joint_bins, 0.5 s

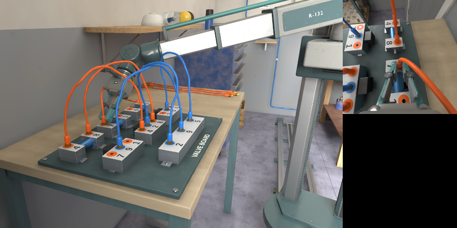R joints 51 77 169 169 45 -61 -79, 696 -574 71, 69 13 -71, 19 -98 0, 12. Torso joints 698. Base. Camera 1192 42 355, -76 -55 -34, -59 81 0

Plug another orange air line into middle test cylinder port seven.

132 134 121 121 118 118 134 63 128 128 128 128
